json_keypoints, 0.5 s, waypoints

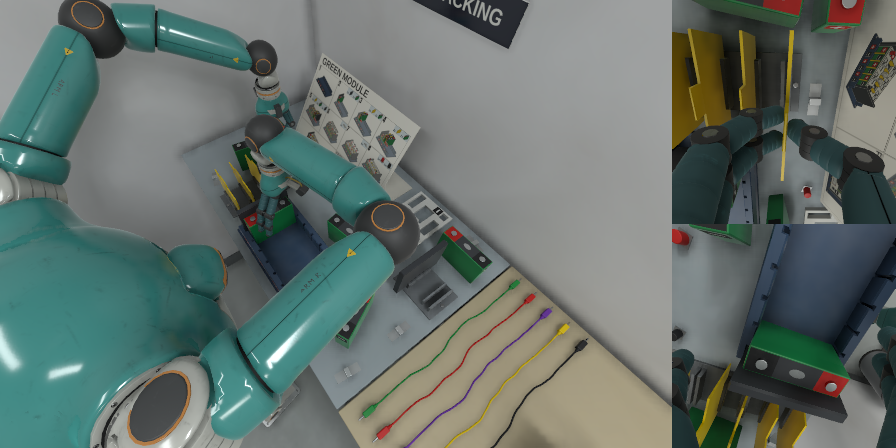R 399 29 149, 2 3 -100, -99 -16 -2, 126, tips 0 -83 141, 12 81 143, -12 80 143. L 555 201 160, 1 0 -100, 96 -27 1, 0, tips 0 10 146, 12 -7 147, -12 -7 147. Base. Camera 142 -369 770, 40 36 -84, 64 -77 -2
{"right": {"points": [396.5, 25.7, 268.7, 470.9, 40.7, 150.5, 326.7, 17.4, 147.0], "thumb": [0.0, -82.5, 141.3], "index": [11.5, 80.9, 142.6], "middle": [-11.5, 80.4, 142.7]}, "left": {"points": [553.8, 200.7, 280.0, 564.3, 197.9, 160.1, 545.1, 203.4, 159.9], "thumb": [0.0, 10.1, 145.6], "index": [11.5, -7.0, 147.0], "middle": [-11.5, -7.0, 147.0]}, "base": [0.0, 0.0, 0.000]}

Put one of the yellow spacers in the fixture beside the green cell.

{"right": {"points": [433.5, -52.3, 263.0, 482.1, 4.8, 144.2, 387.0, -106.0, 141.8], "thumb": [0.0, -82.3, 141.7], "index": [11.5, 81.1, 142.0], "middle": [-11.5, 81.3, 142.2]}, "left": {"points": [483.8, 140.7, 379.1, 492.2, 137.5, 259.0, 478.9, 152.5, 259.3], "thumb": [0.0, 0.2, 141.2], "index": [11.5, 1.0, 143.0], "middle": [-11.5, 1.0, 143.0]}, "base": [-0.1, 0.2, 0.000]}
